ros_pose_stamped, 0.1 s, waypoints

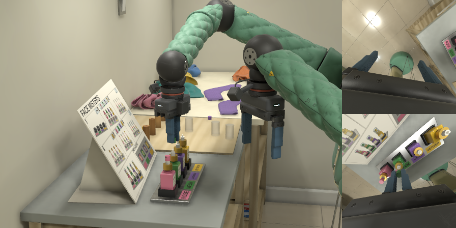R 650 228 153, 0 0 -100, -45 -89 0, 14. L 395 518 236, 0 0 -100, 57 -82 0, 110. Camera 371 1767 642, 18 -95 -26, -98 -18 -1
right_pose: {position: {x: 0.6495, y: 0.2276, z: 0.1530}, orientation: {x: 0.973, y: -0.231, z: 0.000, w: 0.000}}
right_gripper: {position: 0.0136}
left_pose: {position: {x: 0.3949, y: 0.5177, z: 0.2356}, orientation: {x: -0.955, y: -0.297, z: 0.000, w: 0.000}}
left_gripper: {position: 0.1100}

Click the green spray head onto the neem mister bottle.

right_pose: {position: {x: 0.6500, y: 0.2272, z: 0.1429}, orientation: {x: 0.971, y: -0.238, z: 0.000, w: 0.004}}
right_gripper: {position: 0.0000}
left_pose: {position: {x: 0.3949, y: 0.5178, z: 0.2355}, orientation: {x: -0.957, y: -0.290, z: 0.000, w: 0.001}}
